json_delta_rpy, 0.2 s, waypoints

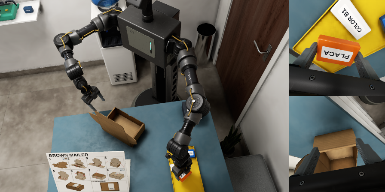R 543 -55 137, -4 42 -91, -100 -9 0, 80. L 571 617 67, 3 18 -98, -98 19 0, 79. Base. Camera 938 749 1489, -39 -37 -84, -61 79 -7

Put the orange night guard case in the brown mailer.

{"right": {"position": {"x": 0.2, "y": 0.2, "z": -0.2}, "rotation": {"roll": -0.1, "pitch": -0.1, "yaw": 0.0}}, "left": {"position": {"x": -14.8, "y": -56.7, "z": 10.7}, "rotation": {"roll": -0.5, "pitch": 0.0, "yaw": 2.0}, "grip": 0.63}}
